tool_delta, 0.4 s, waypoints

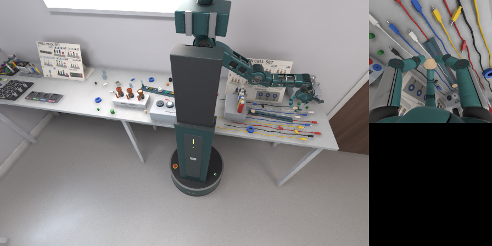R 701 870 792, 0 100 -1, -98 0 -21, 26, tips 0 -21 152, 17 10 152, -20 11 152. Base. Camera 986, -3 79 62, 100 3 0

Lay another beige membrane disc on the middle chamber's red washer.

R501500455500500500485t500505498i493496497m507496497 B500500500
